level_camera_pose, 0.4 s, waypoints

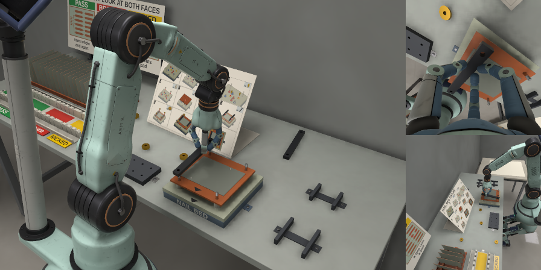R -22 729 1003, -11 99 1, 80 10 -59, 19, tips 0 -23 147, 11 11 144, -11 10 143. Base. Camera 853, -2 56 83, 100 4 0
R494682501489599501580510441019t500500500i500500500m500500500 B500500500

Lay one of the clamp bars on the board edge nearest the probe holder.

R494683501489599501580510441004t500512495i495490496m502495499
